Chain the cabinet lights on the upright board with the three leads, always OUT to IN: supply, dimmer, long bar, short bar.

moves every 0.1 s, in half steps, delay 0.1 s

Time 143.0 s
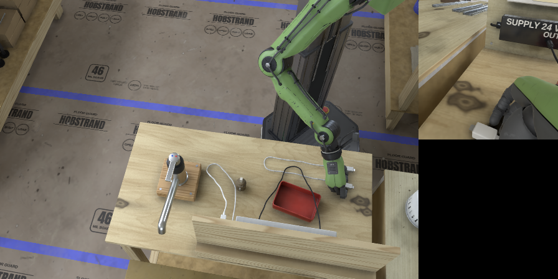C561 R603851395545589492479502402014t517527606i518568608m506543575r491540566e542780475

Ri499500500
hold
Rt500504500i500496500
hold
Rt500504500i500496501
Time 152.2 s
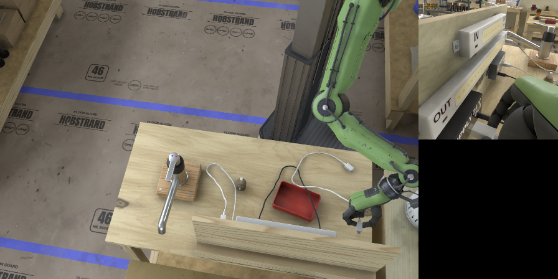C561 R596815349493588452401499513004t520533607i518559608m507545563r490543555e577769424

hold
hold
Rt499511494
hold
hold
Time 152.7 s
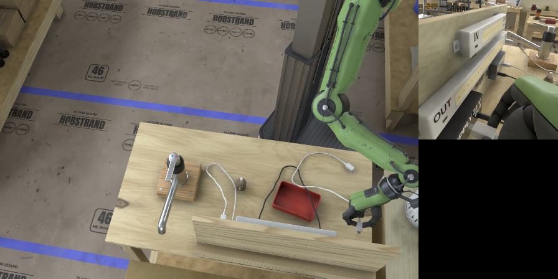C561 R596815349493588452401499513004t519533607i518559608m507545563r490543555e577769424

hold
hold
hold
hold
hold
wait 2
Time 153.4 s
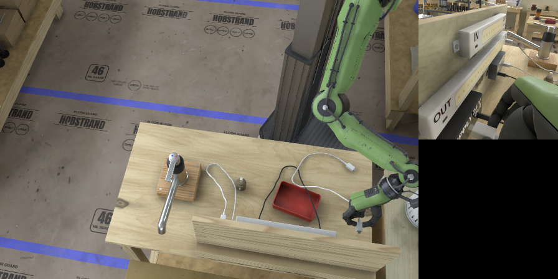C561 R596815349493588452401499513004t518533607i518559608m507545563r490543555e577769424

hold
R494500478506494502500
R489500458512490503500t500509496i502490494
R490500460t500508496i502491494
R496500476504498499500t500509496i502490494
Rt500507497i502492495
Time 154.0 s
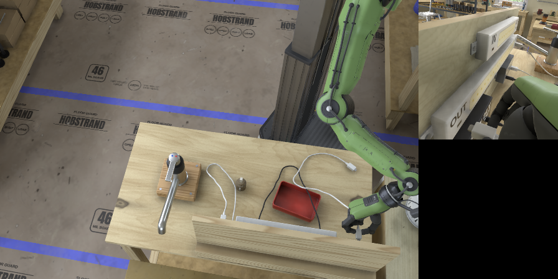C561 R595815343494590456400497509005t518533607i518559608m507545563r490543555e580767421

Rt499506498
Ri501493496
R500500500
hold
hold
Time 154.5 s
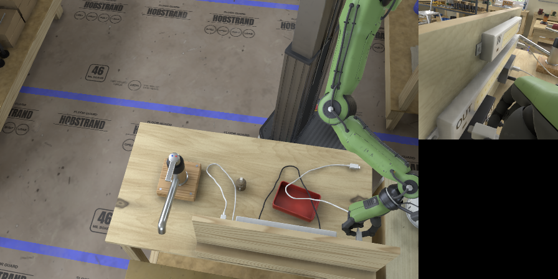C561 R594815342494590457400497508005t517533607i518559608m507545563r490543555e581767420

hold
Rt500505497i501494496
R498500499
R495500495
R496500493
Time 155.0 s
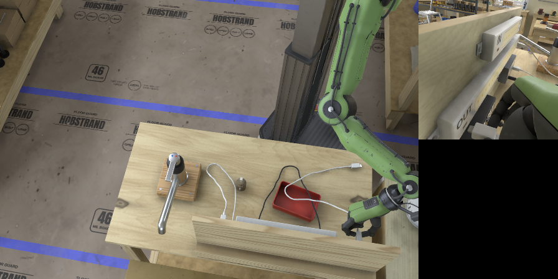C561 R594815341494590457400497508005t517533607i518559608m507545563r490543555e581767420

R498500493
R497500495
R499500496
hold
R499500498
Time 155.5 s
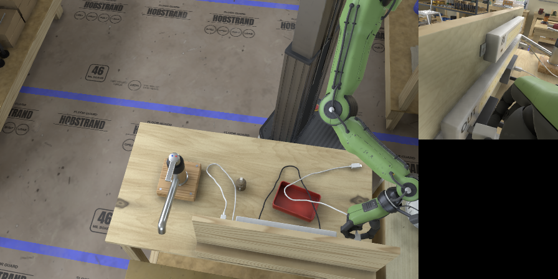C561 R594816340494590457400498508005t517533606i518560608m507545563r490543555e581766419

R501500496
R503502495501502498500t501505498i501493496
R506502493501504496500t502507498i502491496
R503502495501504498500t502508497i502490495
Rt502509496i502489494
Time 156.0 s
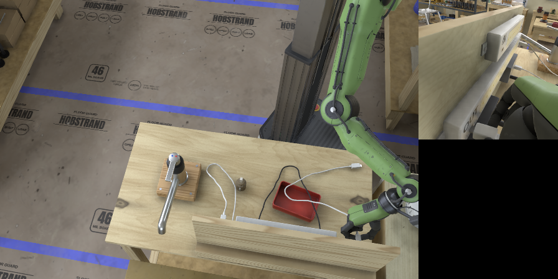C561 R594816339495590458400498509005t516533606i518560608m507545563r490543555e583766419

Rt502511495i502488493
Rt503512495
R501500498
hold
Rt502512494
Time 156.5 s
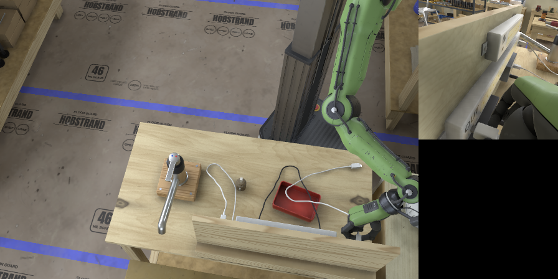C561 R594816339495590458401499511005t517533607i518559608m507545563r490543555e583766419

hold
hold
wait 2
R499500502499496502500
R500500506499494502500
R498502506t501510495i502489494
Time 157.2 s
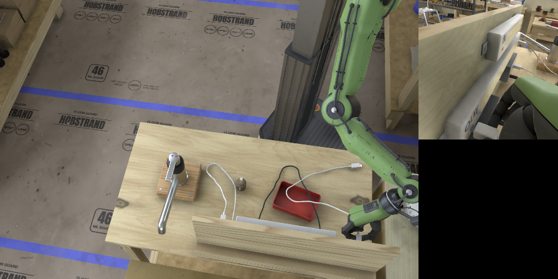C561 R594816339495590457400499509005t517533607i518559607m507545563r490543555e582766419

R498502506t501506497i502493496
R499500504t500505498i501494497
R499500502500500500500
hold
hold
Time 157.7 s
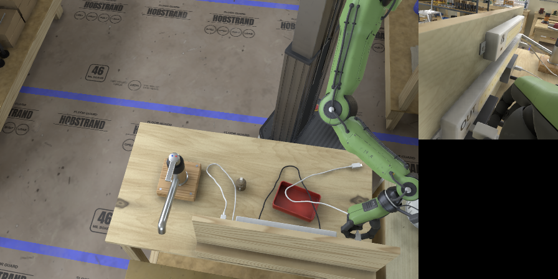C561 R594816340495590457400498508005t518533607i518559607m507545563r490543555e581767420

R501498498
hold
R501498496
R501498496
R499498496
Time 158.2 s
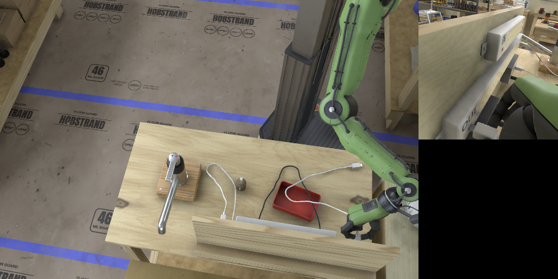C561 R594816340495590457400498508005t517533607i518559608m507545563r490543555e581767419

hold
R499500496t501507497i501493496
Rt502508496i502492495
R502500494501502498500t502509496i502491495
R502500492501504498500t502511495i502489494
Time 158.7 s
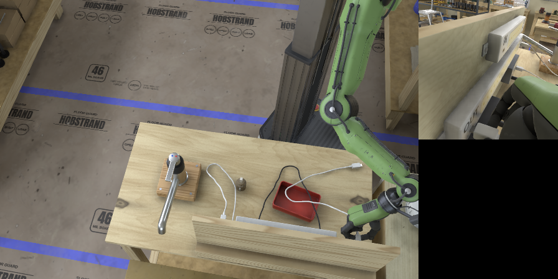C561 R594816339495590457400498508005t517533607i518559607m507545563r490543555e582766419

R502500492501504498500t502512494
R502500494i502488493
hold
hold
Rt504520489i504482488m500499501r500500501
Rt505528481i506475480
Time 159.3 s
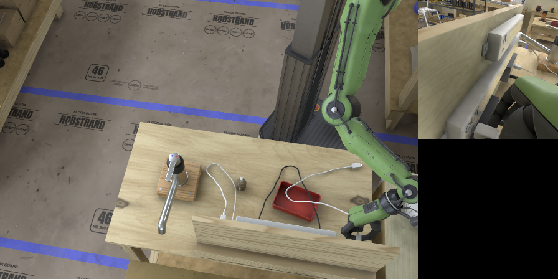C561 R594816339495590458401499510005t517533606i518559607m507545563r490543555e583766418

R500500494500502500500t505529480i506474479
Rt505529479
R500500492501502498500i506473479m500501499
R501500490501504498500r500500499
R501498488499506498500
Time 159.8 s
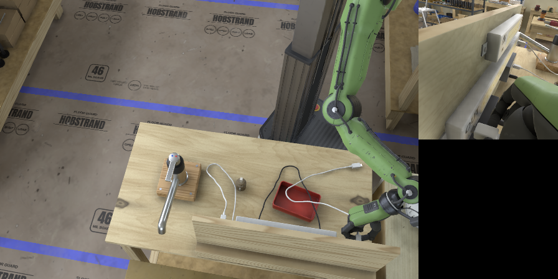C561 R594816339495590458401499512004t517534607i519560608m507545563r490543556e584766418

R502498486499510496500
R500500484499512496500
R499500481499512496500
Ri507472477
hold
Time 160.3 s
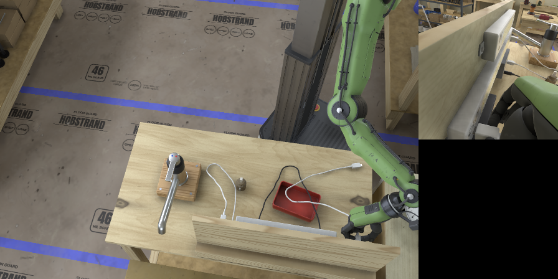C561 R594815338494590458402503520003t515535606i518561609m507545563r490543555e587765416

Rt508526481i507471475
hold
hold
R501496496
hold
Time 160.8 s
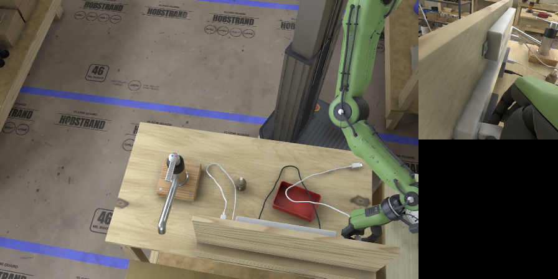C561 R594816337494590458402503521002t515536605i518561609m507545563r490543555e588765416

Rt507526483
R501496496498502499500
R502496494499506498500
R502496492499510496500
R502496492499510496500
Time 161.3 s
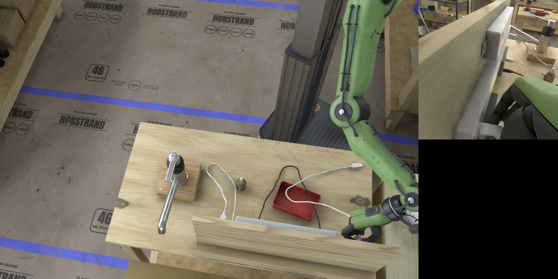C561 R594816336493590458403504524002t515536605i518561609m507545563r490543555e588764416

R501496490499506498500
R501496490499504498500
R499496489499504498500
hold
hold
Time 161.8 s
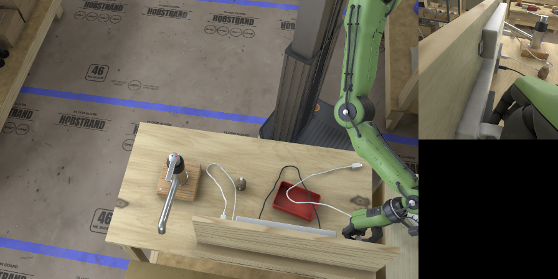C561 R595816336493590458405506529002t515536605i518561609m507545563r490543555e591764414

R498498491501488502500
R496498491503478505500t507519488i506476482
R497498495502474507500t502507497i502490496
R499498498500476506500t500499500i500501500
R499498498501486504500t499498500i500502500
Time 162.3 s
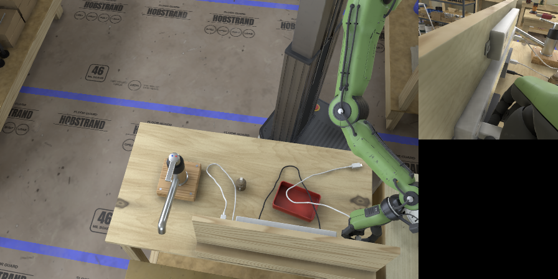C561 R594816336495591458401502516003t516535606i518561609m507545563r490543555e588765416

Rt499497501i499504500
Rt500497500i500504500
Rt501492501i499506499m500499505r500498505
Rt502493501i500504499m500498507r500499505
R501496504t502495500m500498507r500499505
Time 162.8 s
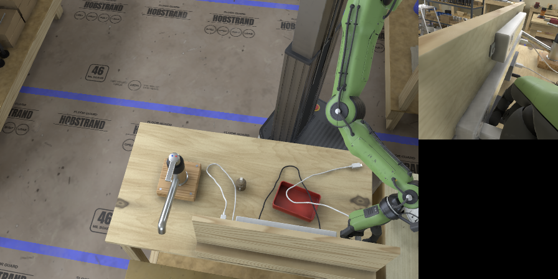C561 R594816336496591458401501512013t515528607i517568608m507545565r490542558e585765417

R504484516499500504500m500500506r500499506
R507472529498498508500t501500499m500500505
R511470544497486510500r500499504
R512478557497472512500
R513494559497458512500
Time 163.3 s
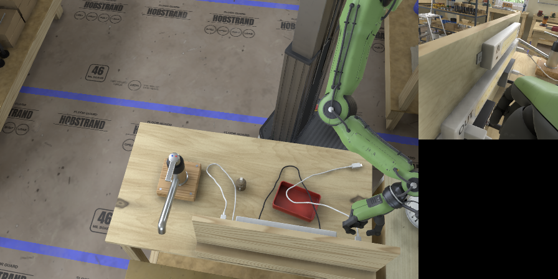C561 R595811341493590457400497508016t517525606i517569608m507543574r490540565e580766419

R517508554499448510500
R523516554504442509500
R528518557506440508500
R534520567509440506500
R535518578511442505500
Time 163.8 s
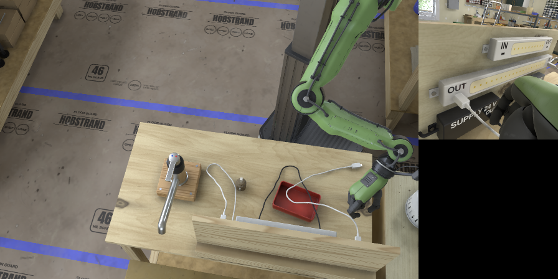C561 R601813358507590457410487457016t517525606i517569608m507543574r490540566e561765429

R534518590514444504500
R533516594514446504500
R527512578512458501500
R519508553508472500500
R510506525
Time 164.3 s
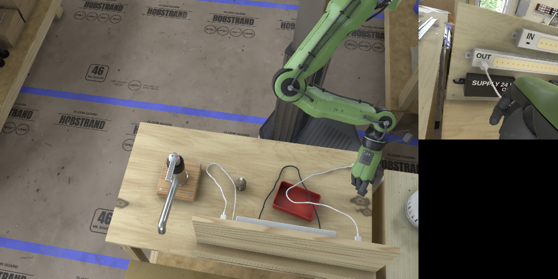C561 R609816380520594473439491422016t517525606i517569608m507543574r490540566e547758435

hold
hold
R502502501500500500500
hold
B500500499
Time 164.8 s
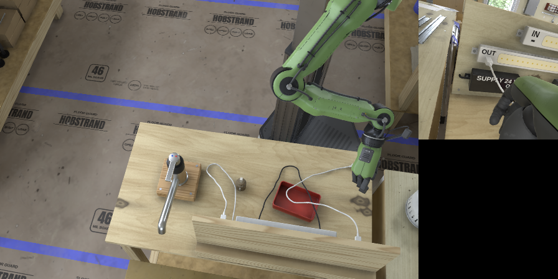C561 R610817382521595475441492419016t517525606i517569608m507543574r490540566e545757436

B500500489
B500500472
R498500501 B500500456
B500500453
B500500464
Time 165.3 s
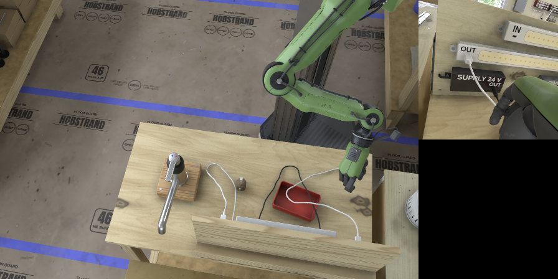C561 R597817383519595474434492425016t517525606i517569608m507543574r490540566e539757441

B500500483
R504498499
hold
hold
hold
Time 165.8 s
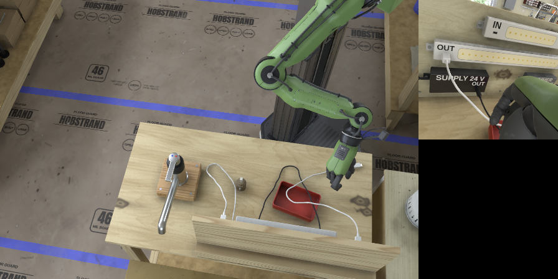C561 R591817383518594473431492428016t517525606i517569608m507543574r490540566e534757446

hold
hold
hold
R509516506504488499500
R517538515509474496500
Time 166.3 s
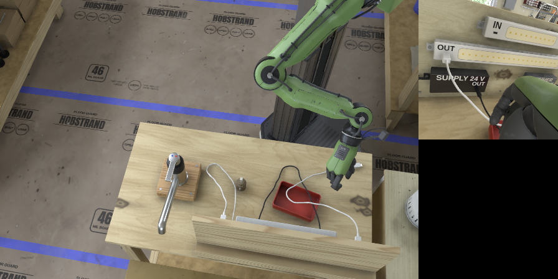C561 R591817384518594473431492428016t517525606i517569608m507543574r490540566e534757446

R527560532512454493500
R533574546513440489500
R533578561512434487500
R531572570508432486500
R524560579505434483500
